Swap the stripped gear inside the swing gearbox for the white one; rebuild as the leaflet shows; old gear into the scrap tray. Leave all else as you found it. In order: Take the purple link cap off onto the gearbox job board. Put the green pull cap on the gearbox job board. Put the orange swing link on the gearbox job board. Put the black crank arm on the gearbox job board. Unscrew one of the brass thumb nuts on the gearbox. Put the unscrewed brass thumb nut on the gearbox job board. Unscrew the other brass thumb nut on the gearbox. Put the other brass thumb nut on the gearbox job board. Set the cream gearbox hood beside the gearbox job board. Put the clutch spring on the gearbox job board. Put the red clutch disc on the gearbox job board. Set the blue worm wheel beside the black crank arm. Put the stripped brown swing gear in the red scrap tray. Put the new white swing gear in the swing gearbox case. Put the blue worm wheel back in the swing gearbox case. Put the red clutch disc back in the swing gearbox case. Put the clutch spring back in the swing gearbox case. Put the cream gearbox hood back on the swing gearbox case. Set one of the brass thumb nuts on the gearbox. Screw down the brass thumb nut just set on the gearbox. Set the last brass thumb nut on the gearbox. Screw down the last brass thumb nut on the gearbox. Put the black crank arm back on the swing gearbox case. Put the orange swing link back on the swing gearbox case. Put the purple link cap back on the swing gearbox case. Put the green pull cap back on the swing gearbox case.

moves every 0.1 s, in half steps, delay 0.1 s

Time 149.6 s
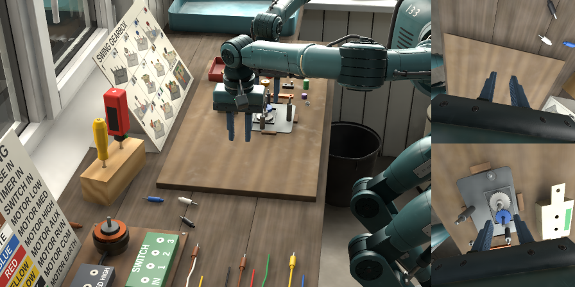C532 R530723666500600500402500519041e571661729 L509705589500600500402500519027e565638541

R504468530e512478527
R506488549e519492539 Le500498500
R507510569
R510520585
R510522595
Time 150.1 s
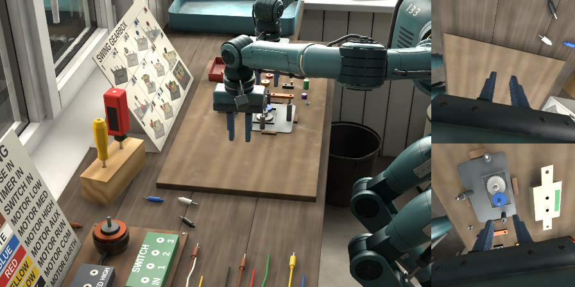C532 R531717676500600500402500519038e575657738 L509706589500600500402500519027e565638541

R511526599
R511526599e549508563
R511524599e551502559
R510522598
R510524598500498500500
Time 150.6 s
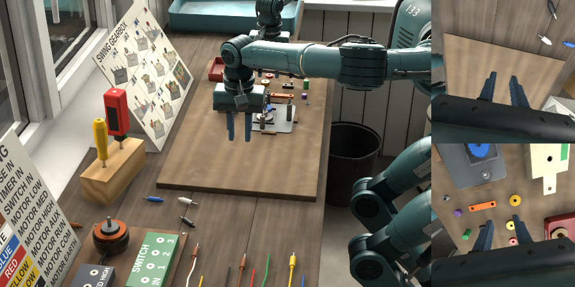C532 R534723702500600500402500519038e587660755 L509705589500600500402500519027e565637541

R510522588
R509518570
R506510545
R501504520
R499500506
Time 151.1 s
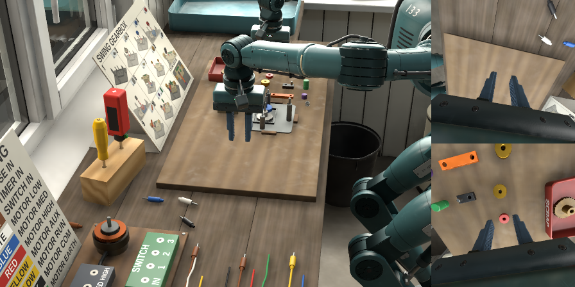C532 R537728722500600500402500518038e598662764 L509705589500600500402500519027e565637541

hold
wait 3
R500500497
hold
hold
hold
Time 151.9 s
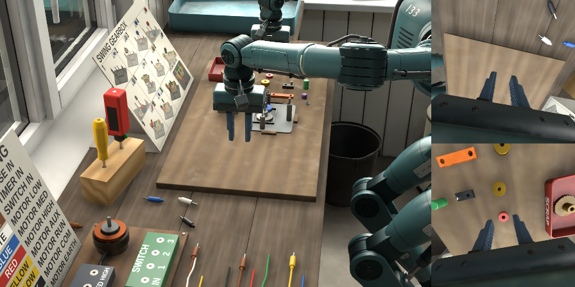C532 R537728723500600500402500518038e598662764 L509705589500600500402500519027e565637541

R498520501
R498538501
R498536501
R500520500
R500508500
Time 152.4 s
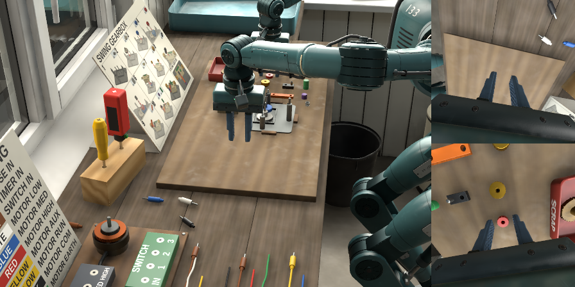C532 R536734723500600500402500518038e598665764 L509705589500600500402500519027e565637541

hold
hold
R500500500500500500462
hold
hold
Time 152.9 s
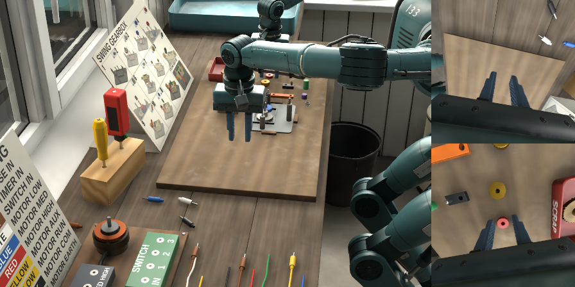C532 R536735723500600500402500518030e598665764 L509705589500600500402500519027e565637541

hold
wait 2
R500498500
R500488500
R502474499e503482503
R500460490
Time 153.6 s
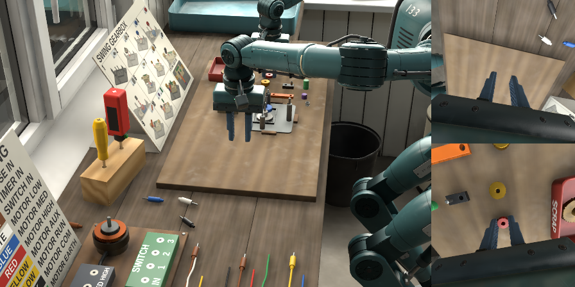C532 R536734723500600500402500518021e598665764 L509705589500600500402500519027e565637541

R497456477
R494462455
R494474435
R491478417
R490478405
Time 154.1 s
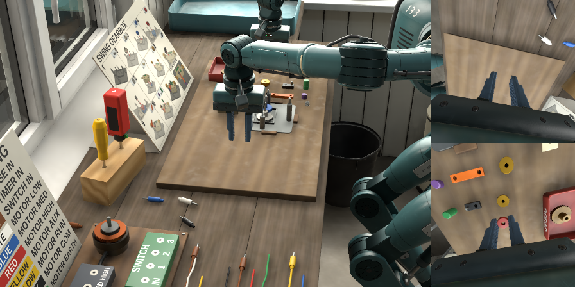C532 R535725714500600500402500518021e594661761 L509705589500600500402500519027e565638541

R490478402e447488445
R489480401e446486441
R489482401e450486435
R490484400
R488488404
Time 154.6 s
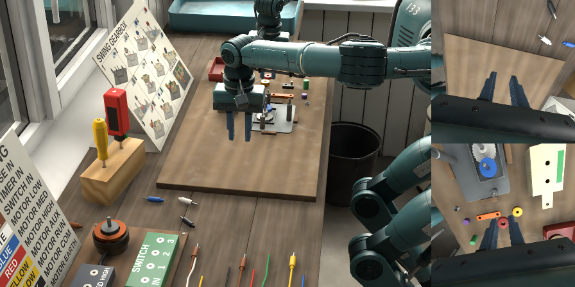C532 R532719688500600500402500518021e580658746 L509705589500600500402500519027e565637541

R489492411
R493502431 L500500500
R495504453
R497504474
R500502487
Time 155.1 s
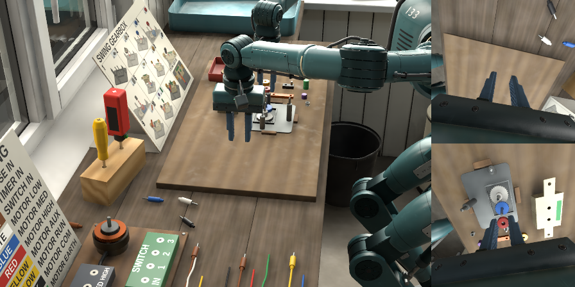C532 R530718668500600500402500518021e571658731 L509705589500600500402500519027e565638541

R499502496
hold
hold
hold
R500504500
R500508500502500499500
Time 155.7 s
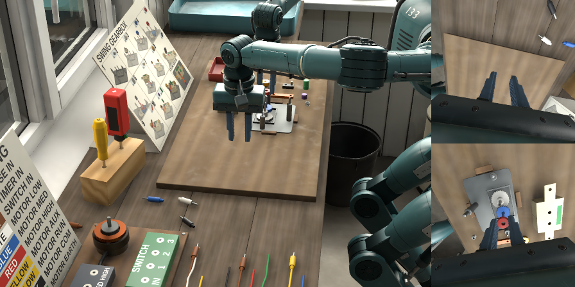C532 R530718666500600499402500518021e571659729 L509705589500600500402500519027e565638541

R500514500
R500520500
R500528500
R500534500
R500534500
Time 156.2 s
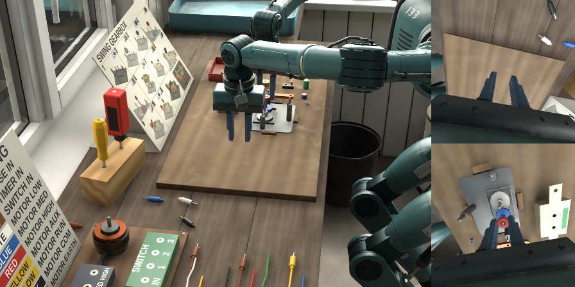C532 R530724666500600500402500518021e571661729 L509705589500600500402500519027e565638541

R500530500
R500520500
R500512500
R500506500
hold
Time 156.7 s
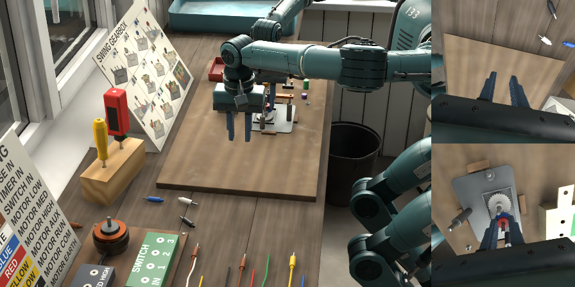C532 R530729666500600500402500518021e571664729 L509705589500600500402500519027e565638541

hold
R500502500500500500512
hold
hold
hold
R500490500
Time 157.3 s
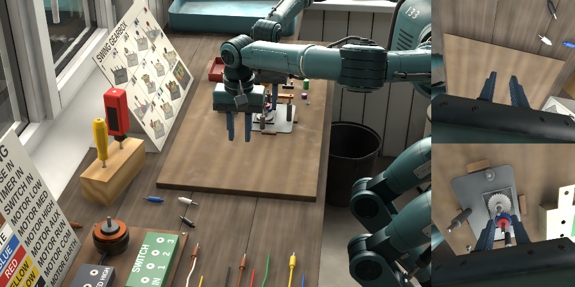C532 R530730666500600500402500518033e571665729 L509705589500600500402500519027e565638541

R500476500
R500462500
R500454500
R504454502500500500495
R512458505e504470507
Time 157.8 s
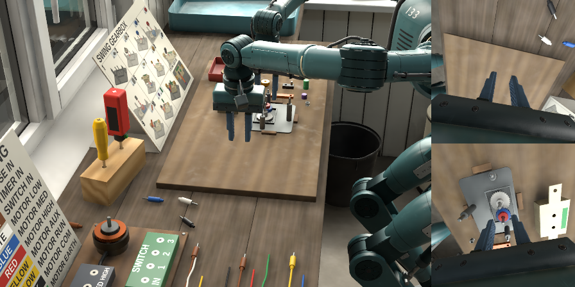C532 R530721666500600500402500518031e571661729 L509705589500600500402500519027e565638541

R526474510
R541494515
R559516522
R572530529
R579536531
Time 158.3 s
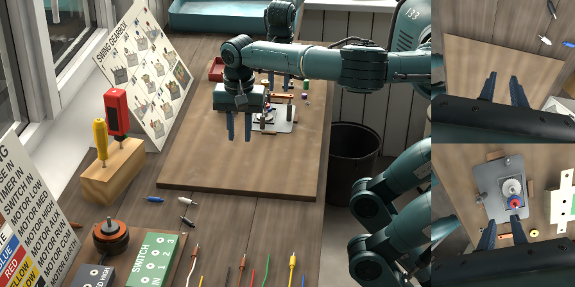C532 R540719670500600500402500518028e574658736 L509705589500600500402500519027e565639541

R581536532
R572534529
R557528523
R540518514
hold
